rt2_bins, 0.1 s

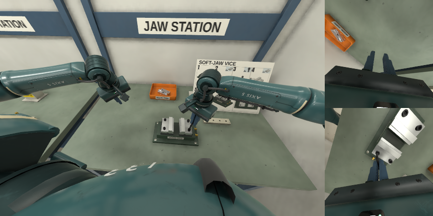R 426 -4 129, 0 1 -100, 45 89 1, 5. L 405 340 174, 36 11 -93, -76 61 -22, 24. Base. Head 20 46. Camera 105 28 520, 65 24 -72, 35 -94 0

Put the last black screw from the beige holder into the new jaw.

0 128 128 127 128 128 128 255 128 128 128 128 128 128 199 128 128 128 128 128
